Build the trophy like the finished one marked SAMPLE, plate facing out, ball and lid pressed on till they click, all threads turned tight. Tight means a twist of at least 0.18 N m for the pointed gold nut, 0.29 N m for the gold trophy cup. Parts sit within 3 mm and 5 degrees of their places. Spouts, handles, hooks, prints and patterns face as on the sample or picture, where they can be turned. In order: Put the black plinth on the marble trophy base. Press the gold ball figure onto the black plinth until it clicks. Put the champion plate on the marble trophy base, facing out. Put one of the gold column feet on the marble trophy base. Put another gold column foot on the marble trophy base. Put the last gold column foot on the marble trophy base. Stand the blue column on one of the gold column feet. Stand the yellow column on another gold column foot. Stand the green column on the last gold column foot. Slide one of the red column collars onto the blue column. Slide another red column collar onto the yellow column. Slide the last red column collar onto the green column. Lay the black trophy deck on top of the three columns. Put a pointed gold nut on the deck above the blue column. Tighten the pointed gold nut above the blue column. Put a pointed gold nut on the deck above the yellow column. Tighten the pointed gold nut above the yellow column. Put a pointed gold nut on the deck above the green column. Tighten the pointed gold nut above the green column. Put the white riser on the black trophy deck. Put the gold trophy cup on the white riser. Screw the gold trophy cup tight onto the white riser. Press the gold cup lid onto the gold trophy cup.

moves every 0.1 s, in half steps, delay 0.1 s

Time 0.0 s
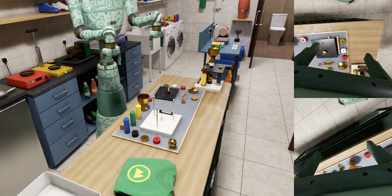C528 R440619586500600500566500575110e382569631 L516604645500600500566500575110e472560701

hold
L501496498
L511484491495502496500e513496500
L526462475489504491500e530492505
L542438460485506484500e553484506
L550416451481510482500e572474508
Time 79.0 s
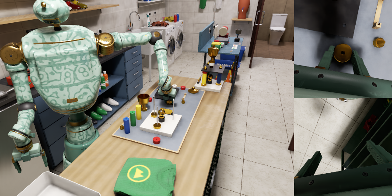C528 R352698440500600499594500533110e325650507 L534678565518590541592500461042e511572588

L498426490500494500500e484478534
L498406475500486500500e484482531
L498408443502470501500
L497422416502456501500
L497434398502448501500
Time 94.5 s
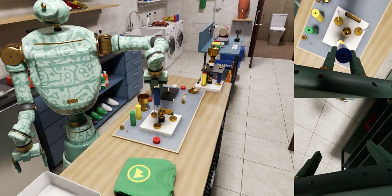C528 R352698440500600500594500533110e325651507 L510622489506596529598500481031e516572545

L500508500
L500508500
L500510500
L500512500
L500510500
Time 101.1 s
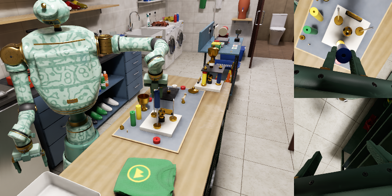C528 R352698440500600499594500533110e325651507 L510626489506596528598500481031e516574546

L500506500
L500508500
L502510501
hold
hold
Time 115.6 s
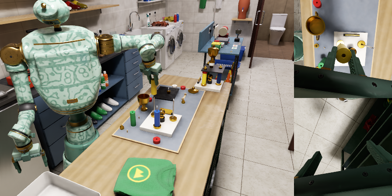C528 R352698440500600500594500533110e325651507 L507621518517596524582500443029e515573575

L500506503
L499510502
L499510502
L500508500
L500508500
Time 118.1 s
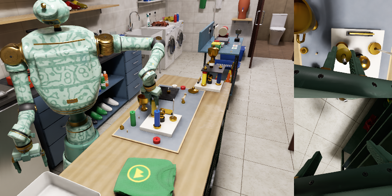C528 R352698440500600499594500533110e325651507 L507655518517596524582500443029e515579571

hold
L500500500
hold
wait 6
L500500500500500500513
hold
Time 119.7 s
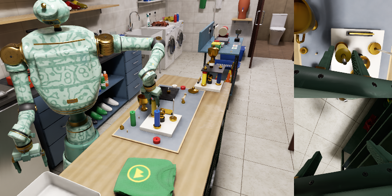C528 R352698440500600499594500533110e325651507 L507655518517596524582500443042e515579571

L500432500
L494412498501498498505
L472414489501486498500
L450434479500470500500
L428486468502458501500
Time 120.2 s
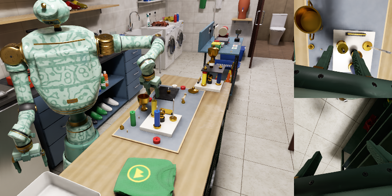C528 R352698440500600499594500533110e325651507 L504636516516596525586499448047e516576571

L413534463502450501500
L409560462502448501500
L413562463500450500500
L424556469500458500500
L441550476499468502500
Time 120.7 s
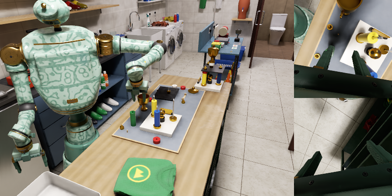C528 R352698440500600499594500533110e325651507 L482645507504595530599500489047e516584551

L465540486499480502500
L485530496
hold
L500504500
hold
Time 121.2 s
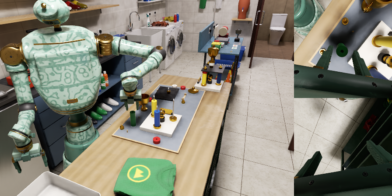C528 R352698440500600499594500533110e325651507 L476653504499595530600500502047e515588548

hold
L498514499
L498530499
L500540500
L500540500
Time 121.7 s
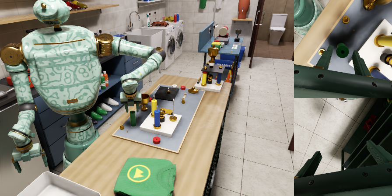C528 R352698440500600500594500533110e325651507 L476659504499595530600500501047e514591547

L499534502498500499500
L499526502
L500514500
L500504500
hold
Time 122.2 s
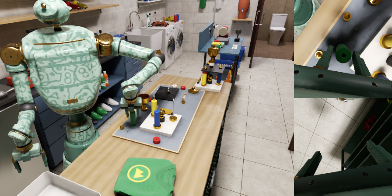C528 R352698440500600500594500533110e325651507 L476665504500596529600500501047e514593547

L499498502500500500471
hold
L500500500
hold
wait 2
L500480500
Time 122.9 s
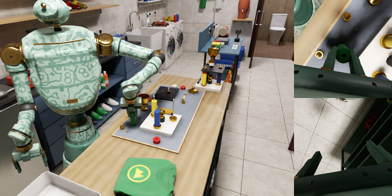C528 R352698440500600499594500533110e325651507 L476665504500596530600500501029e514593547

L503458500
L521434500
L546418502
L573420504
L591428504
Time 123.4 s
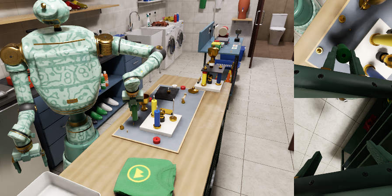C528 R352698440500600500594500533110e325651507 L480652504500596529600500501029e515587551

L601434505
L604436504
L602436503
L601436505
L601438505
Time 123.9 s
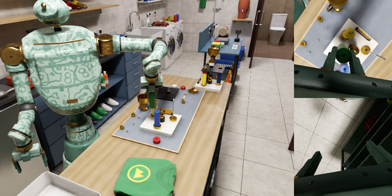C528 R352698440500600499594500533110e325651507 L509632505499596529600500501029e517577562

L600438503
L590446503
L575458501
L548486502
L524510502
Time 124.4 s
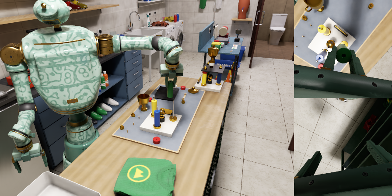C528 R352698440500600499594500533110e325651507 L532619506499596529600500502029e517574560

L508514499
L501506498
hold
L499500502
hold
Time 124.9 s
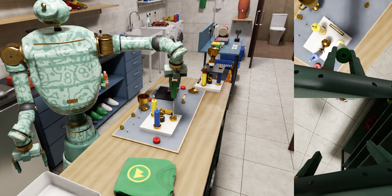C528 R352698440500600500594500533110e325651507 L534621506500596529600499501029e517575560

L499504502
L499508502
L499510502
L500510500
L500510500
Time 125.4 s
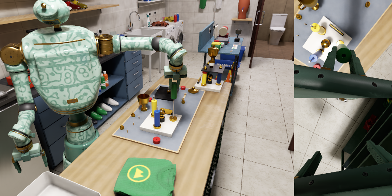C528 R352698440500600500594500533110e325651507 L534623506500596530600499501029e517576560

L500510500
L499510502
L499510502
L500510500
L500510500
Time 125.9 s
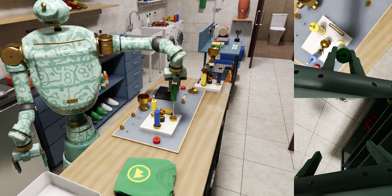C528 R352698440500600500594500533110e325651507 L534626506500596530600499501029e517576561

L500508500
L499504502
hold
hold
L500502500
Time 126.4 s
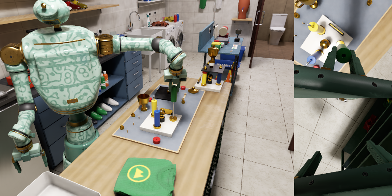C528 R352698440500600499594500533110e325651507 L534628506500596529600499501029e517577561

L500520500
L500540500
L500558500
L499568502
L499574502
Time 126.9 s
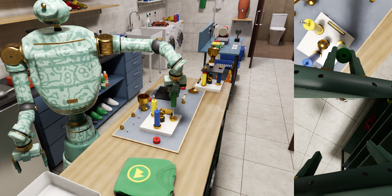C528 R352698440500600500594500533110e325651507 L534639506500595530600500501029e516580560

L500572500
L502560501
L499546502
L499532502
L499520502
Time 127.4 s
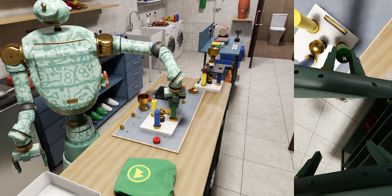C528 R352698440500600499594500533110e325651507 L534654506500596530600500501029e516585558

L500510500
hold
hold
hold
L500500500
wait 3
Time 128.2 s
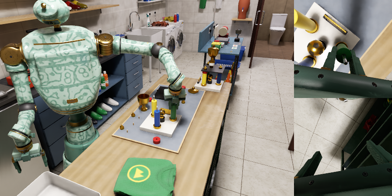C528 R352698440500600499594500533110e325651507 L534655506500596530600500501029e516585558

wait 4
L500500500500500500513
hold
hold
hold
L499494502
L499480502
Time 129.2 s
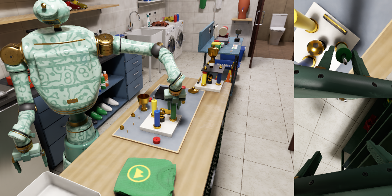C528 R352698440500600500594500533110e325651507 L534655506500595530600500501042e516585558

L500458500
L500426500
L494404495500498500512
L479406472
L466426445
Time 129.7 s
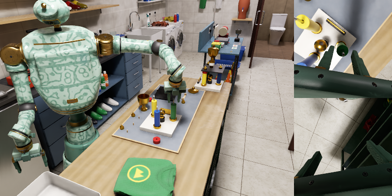C528 R352698440500600499594500533110e325651507 L534641506500596529600500502044e516581560

L452470420
L443510407
L438534403
L438540403
L438544406
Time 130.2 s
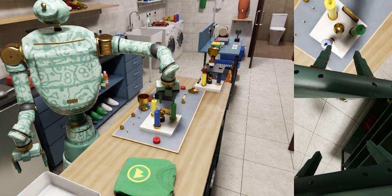C528 R352698440500600499594500533110e325651507 L521635485500595530600500502054e515582541

L442554414
L456576434
L471596454
L487598478
L497586495
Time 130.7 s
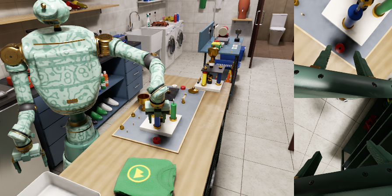C528 R352698440500600500594500533110e325651507 L508653465499595530600500502054e505592521

L502562501
L502538501
L502518501
L499506502
hold
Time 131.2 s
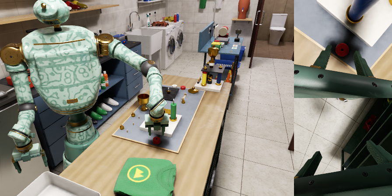C528 R352698440500600500594500533110e325651507 L508667464499595530600500502054e501600519

hold
hold
L500502500
L500514500
L500528500
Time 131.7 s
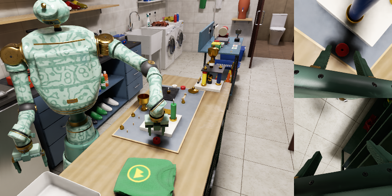C528 R352698440500600500594500533110e325651507 L508669464500596530600500502054e501600519

L502538501
L502540501
L500534500
L500524500
L500512500
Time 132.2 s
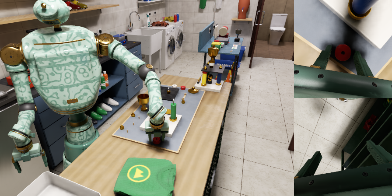C528 R352698440500600500594500533110e325651507 L508677464499595530600500502054e498604517

L499504502
hold
L500498500500502500471
L500498500
L500498500500500500500
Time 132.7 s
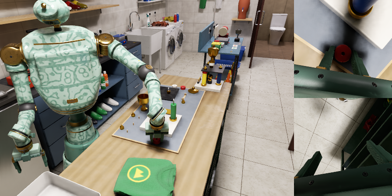C528 R352698440500600500594500533110e325651507 L508678464500596530600500501038e498605517

hold
hold
hold
L499482502
L499460502
L500432500
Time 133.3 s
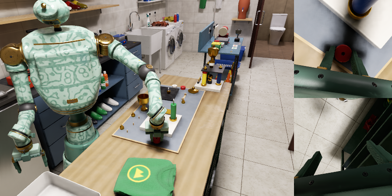C528 R352698440500600500594500533110e325651507 L508675464500596529600500502038e499603518

L500408500
L499394502
L500388506
L500388521
L502396541
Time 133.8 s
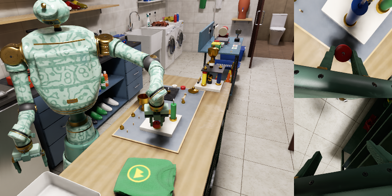C528 R352698440500600500594500533110e325651507 L508650465500596529600500501038e505593521

L506418568
L507438587
L507460590
L506478579
L503500549
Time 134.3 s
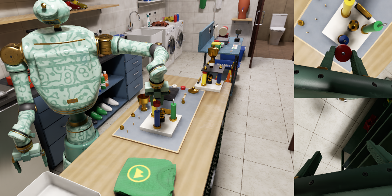C528 R352698440500600500594500533110e325651507 L510633486500596529600499501037e515580542

L500516521
L500514506
L502506501
hold
hold
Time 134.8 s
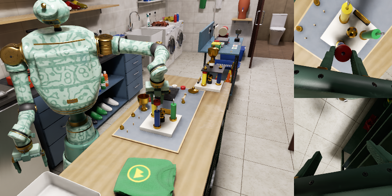C528 R352698440500600500594500533110e325651507 L510635489500595530600500502037e515581545

hold
L499504502
L500508503
L502508501
L500508500
L500510500
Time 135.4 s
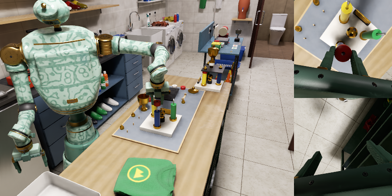C528 R352698440500600499594500533110e325651507 L510637489500596530600500502037e515582545

L500510500
L499510502
L499510502
L500510500
L500508500
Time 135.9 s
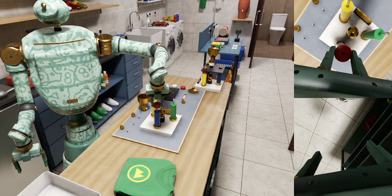C528 R352698440500600500594500533110e325651507 L510640489500595530600500502037e515583545

hold
hold
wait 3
L499502502
L499498502
L499496502
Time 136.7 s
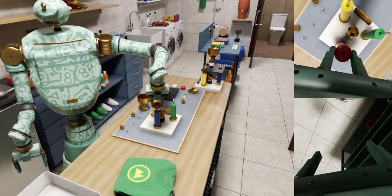C528 R352698440500600500594500533110e325651507 L510640489500595530600500502037e515583545

hold
L499500502
L499504502
L500506500
L500506500
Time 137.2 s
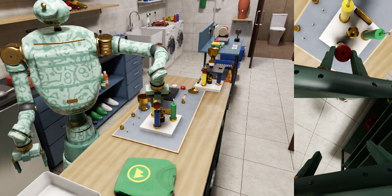C528 R352698440500600499594500533110e325651507 L510640489500596530600500502037e515583545

hold
hold
L499502502
L499498502
L497496500
hold
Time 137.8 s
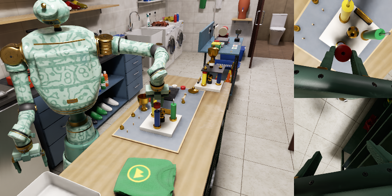C528 R352699440500600500594500533110e325651507 L510640489500596530600500502037e515583545

L498500499
L500504500
L499506502
L499506502
hold
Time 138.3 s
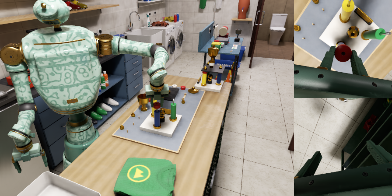C528 R352698440500600499594500533110e325651507 L510640489500596529600499502037e515583545

hold
L499502502
L499498502
L500496503
hold
L500500503
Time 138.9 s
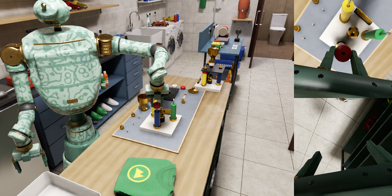C528 R352698440500600500594500533110e325651507 L510640489500596530600500502037e515583545

L499504502
L499506502
L499506502
hold
hold
L499502502
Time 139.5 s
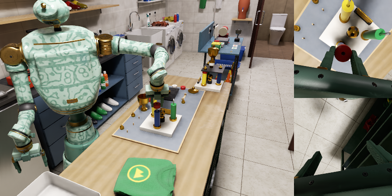C528 R352698440500600499594500533110e325651507 L510640489500596529600500502037e515583545

L499496502
L497496503
hold
L497500503
L497504503
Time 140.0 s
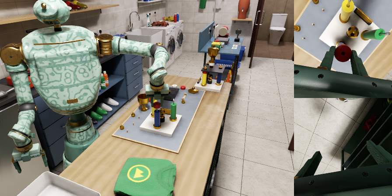C528 R352698440500600500594500533110e325651507 L510640489500596529600500502037e515583545

L497506503
L497506503
L497506503
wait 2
L497504503
L497500503
L497496503
L499496502
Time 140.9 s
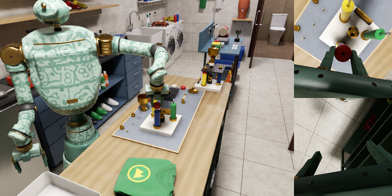C528 R353699440500600500594500533110e325651507 L510640489500596529600500502037e515583545

L500496500
L501500498
L501504498
L500508500
L499506502
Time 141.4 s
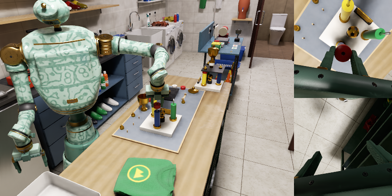C528 R352698440500600500594500533110e325651507 L510640489500595530600500502037e515583545

L499502502
hold
hold
L500512500
L500524500
L500526500
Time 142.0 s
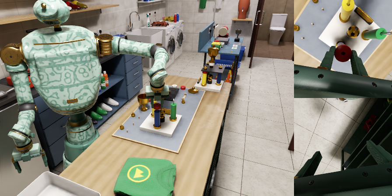C528 R352698440500600499594500533110e325651507 L510643489500595530600500502037e515585545

L499520502
L499510502
hold
L500502500
hold
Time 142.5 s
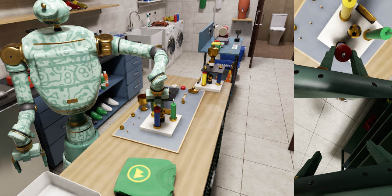C528 R352698440500600499594500533110e325651507 L510646489500596530600500502037e515586545

L500500500
hold
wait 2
L500500500500500500512
hold
L499498502
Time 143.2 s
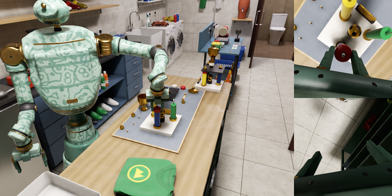C528 R352698440500600499594500533110e325651507 L510646489500595530600500502050e515586544

L499482502
L500462503500498500505
L495444525500488500500
L492436556502474501500
L489462590504460501500
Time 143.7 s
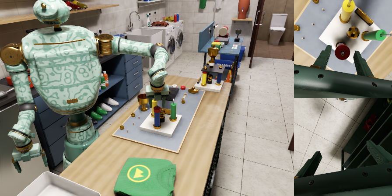C528 R352699440500600500594500533110e325651507 L510639490499596530600500505054e516582547

L487498615506448502500
L483522628507442504500
L483528628507440504500
L481528628507438504500
L482526626506440505500
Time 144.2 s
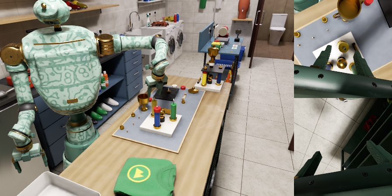C528 R352698440500600500594500533110e325651507 L506639522482594529585500553054e513574581

L483526625505440504500
L483526625505440504500e438464613
L483526625503440505500e429470605
L483526622502442507500e424474593
L484536618503444505500e424480580
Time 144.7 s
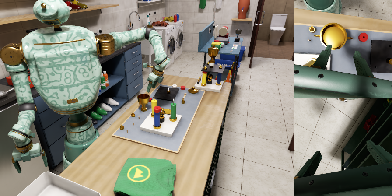C528 R352698440500600500594500533110e325651507 L501646555464592517544501590054e496564610

L486546609503446505500e432494565
L491564582502460504500e459512539
L495578549500478503500e488528514
L499570520502490501500e507534498
L500548506e511526493
